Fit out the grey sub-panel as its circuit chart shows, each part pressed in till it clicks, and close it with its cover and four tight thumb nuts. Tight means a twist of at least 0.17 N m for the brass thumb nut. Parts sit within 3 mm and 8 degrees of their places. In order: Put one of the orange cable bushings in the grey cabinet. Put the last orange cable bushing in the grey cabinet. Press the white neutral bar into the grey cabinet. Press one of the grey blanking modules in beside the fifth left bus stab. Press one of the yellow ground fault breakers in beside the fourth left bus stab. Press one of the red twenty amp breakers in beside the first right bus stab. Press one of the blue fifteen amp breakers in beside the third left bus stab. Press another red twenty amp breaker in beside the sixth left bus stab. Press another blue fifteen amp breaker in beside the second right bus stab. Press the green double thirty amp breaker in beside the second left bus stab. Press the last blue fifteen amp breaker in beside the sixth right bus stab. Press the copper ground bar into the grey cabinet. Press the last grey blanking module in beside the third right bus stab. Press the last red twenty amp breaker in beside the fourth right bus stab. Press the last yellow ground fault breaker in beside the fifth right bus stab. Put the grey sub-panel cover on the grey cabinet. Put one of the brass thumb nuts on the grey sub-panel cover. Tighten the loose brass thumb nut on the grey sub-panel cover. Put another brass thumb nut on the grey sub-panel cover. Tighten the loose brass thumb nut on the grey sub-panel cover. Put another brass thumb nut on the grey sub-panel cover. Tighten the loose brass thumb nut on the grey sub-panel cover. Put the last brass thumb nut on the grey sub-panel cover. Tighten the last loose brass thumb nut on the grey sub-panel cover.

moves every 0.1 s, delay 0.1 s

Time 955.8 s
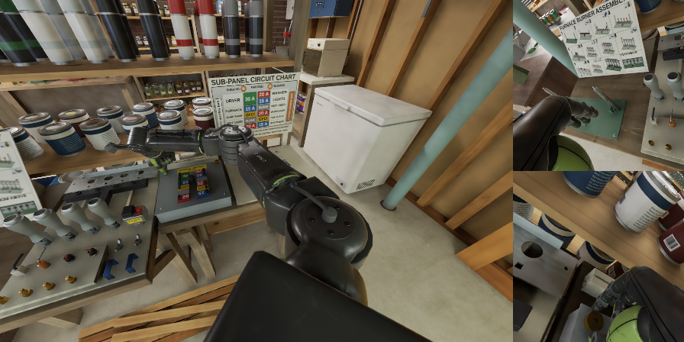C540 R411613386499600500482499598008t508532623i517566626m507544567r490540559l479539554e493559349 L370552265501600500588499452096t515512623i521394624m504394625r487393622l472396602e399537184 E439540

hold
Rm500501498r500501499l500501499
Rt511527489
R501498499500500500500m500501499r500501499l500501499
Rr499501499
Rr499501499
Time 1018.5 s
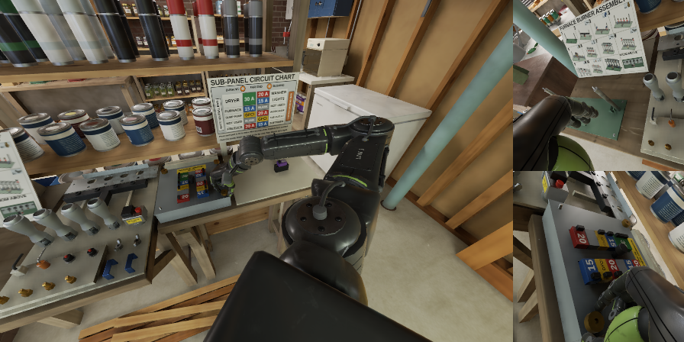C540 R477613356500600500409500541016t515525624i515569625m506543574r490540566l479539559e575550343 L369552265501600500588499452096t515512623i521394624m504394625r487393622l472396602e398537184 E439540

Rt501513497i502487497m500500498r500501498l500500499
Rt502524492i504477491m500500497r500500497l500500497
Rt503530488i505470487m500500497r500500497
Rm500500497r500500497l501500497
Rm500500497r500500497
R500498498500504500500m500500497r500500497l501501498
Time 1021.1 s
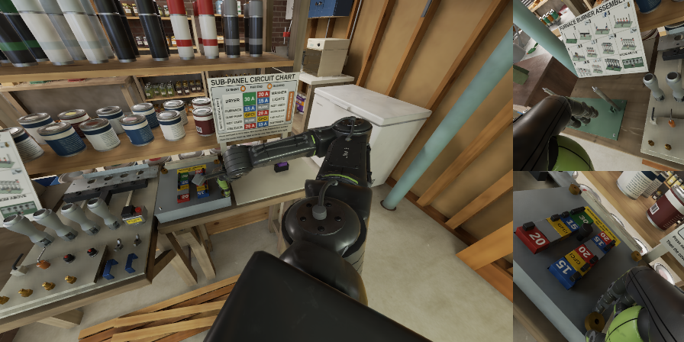C540 R477613356499600500445500583009t512531624i515563625m506545563r490543556l478542551e567553348 L369552265501600500588499452096t515512623i521394624m504394625r487393622l472396602e398537184 E439540

Rt512523492i503480493
Rt504508498i501493498
Rt500499500i500501500
Rt500497500i500503500
Rt501496500i500504500
Ri500502500
hold
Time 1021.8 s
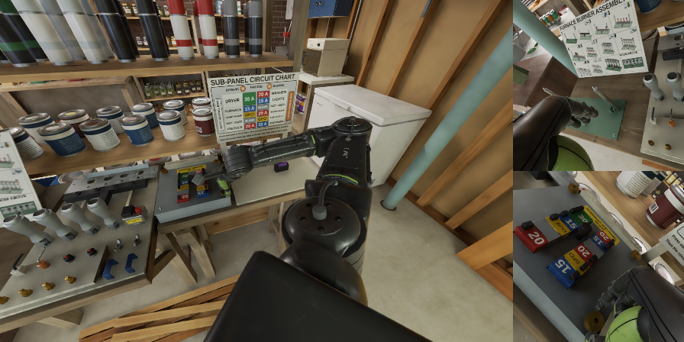C540 R477613356500600500446500584014t511528624i515567625m506545563r490543556l478542551e566553348 L369552265501600500588499452096t515512623i521394624m504394625r487393622l472396602e398537184 E439540

hold
Ri500501500
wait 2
R501486499t501496500i499505500m500499505r500499502l500499501
R502474502t502496500i499506500m500498507r500498506l501498505
R509471517i500502500m500498507r500499504l500499504
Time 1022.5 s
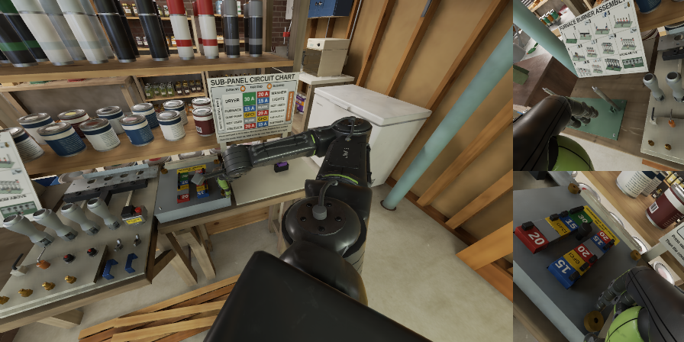C540 R477611356500600500446500584017t512525624i515570625m506545564r490543557l478541551e567552348 L369552265501600500588499452096t515512623i521394624m504394625r487393622l472396602e398537184 E439540

R517476535t502499501m500500506l500499503e520498488
R522486548m500500504r500500502l500500502e521499487
R524496555e517500489
R525501557m500500502r500500502l501500502
R525502557r500500502
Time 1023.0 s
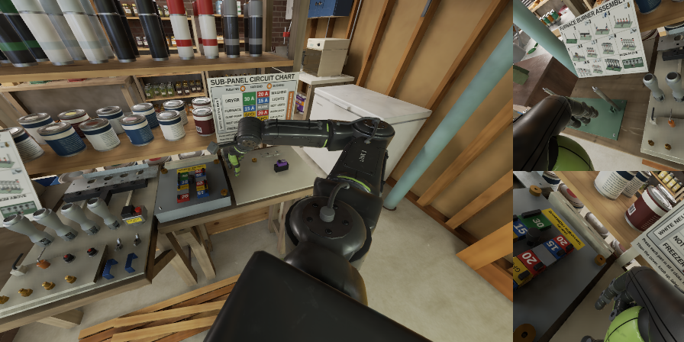C540 R486601376500600500446500584021t515522625i515572625m506543573r490541562l478540557e575551342 L369552265501600500588499452096t515512623i521394624m504394625r487393622l472396602e398537184 E439540

R526501557r500500502l500500502
R525501556501499501500
R524502553r500499501l500500501
R522502549r500499501
R516500537
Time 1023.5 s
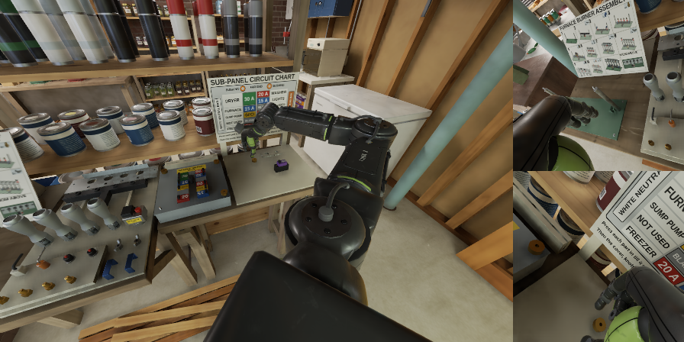C540 R500604408500600500445500584020t515522625i515572625m506543574r490541565l478539559e575551342 L369552265501600500588499452096t515512623i521394624m504394625r487393622l472396602e398537184 E439540

R510499523r500500501
R505499510
hold
hold
hold
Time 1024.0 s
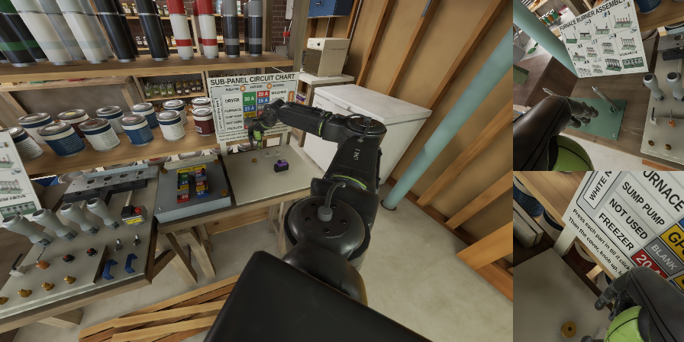C540 R505604420500600500445500584020t515522625i515572625m506543574r490540566l478539559e572551345 L369552264501600500588499452096t515512623i521394624m504394625r487393622l472396602e398537184 E439540

R499510499
R498522499
R498531499
R498534499500501501500
R499530499
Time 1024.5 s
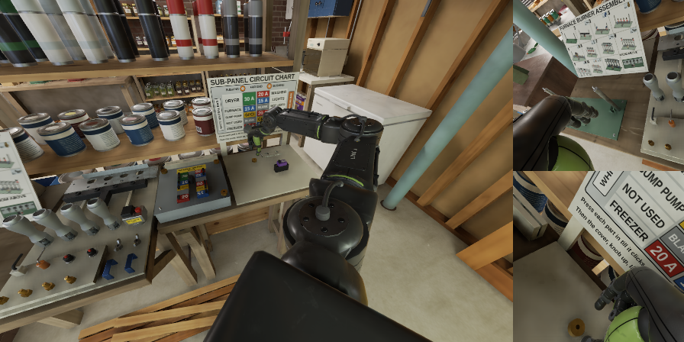C540 R504613420501600500445500584020t515522625i515572625m506543574r490540566l478539559e570552346 L369552265501600500588499452096t515512623i521394624m504394625r487393622l472396602e398537184 E439540

R500522499500500500500t501507500i500495501
R500511499t500511500i500489501
Rt500506500i500489500
Rt500505499
R501498498t501505498i501493498m500500499
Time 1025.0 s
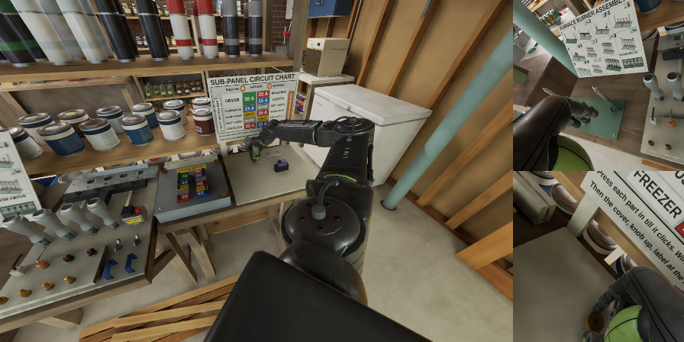C540 R504624420500600500445500584011t515529625i515565627m506543574r490540566l478539559e568553347 L369552264501600500588499452096t515512623i521394624m504394625r487393622l472396602e398537184 E439540

Rt501512496i502489496m500500497r500500497l501500498
Rt502516495i503485495
Rm500500497r500500497l501500497
Rt501513497i501488497m500500497r500500497
Rt500508499i500492498m500500497l501500498
